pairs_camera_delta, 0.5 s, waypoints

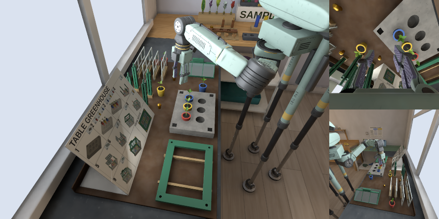R 71 -159 1004, -5 76 65, 62 53 -58, 51. Base. Camera 750, -2 -72 -69

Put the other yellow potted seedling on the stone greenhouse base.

position x=-83 y=-17 z=+55 rotation rx=-3.9 ry=+7.3 rz=+17.4
